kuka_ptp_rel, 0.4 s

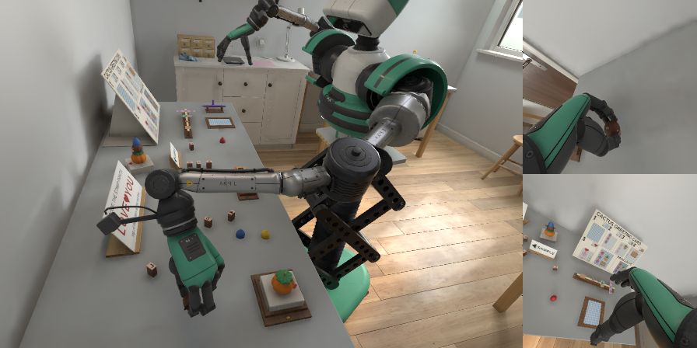R joints 79 118 -45 138 -87 73 -138, 343 -383 306, 1 0 -100, 97 -26 1, 96, tips 15 -12 123, 21 106 124, 4 106 125, -13 107 122, -28 104 102. L joints 76 39 -68 53 42 -108 124, 573 444 59, 1 0 -100, 45 -90 1, 25, tips 16 -25 124, 24 -64 125, 6 -66 125, -9 -40 59, -21 -40 54. Torso joints 244. Base. Camera 583 775 550, -28 -80 -54, -96 26 10

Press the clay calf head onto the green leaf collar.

L: PTP_REL {A1 1.11, A2 0.91, A3 0.83, A4 1.70, A5 -0.02, A6 -2.17, A7 -0.64}
L: GRIP(10.2)
L: SET_ring({ring_x -0.4, ring_y -1.3, ring_z -2.3})
L: SET_little({little_x -0.3, little_y -0.8, little_z -1.0})
